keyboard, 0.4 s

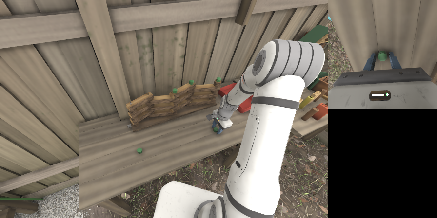R 313 696 464, 0 100 0, -37 0 93, 40. Base. Head 16 48. Camera 713, 0 74 67, 100 0 0

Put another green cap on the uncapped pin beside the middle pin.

> r1 x27
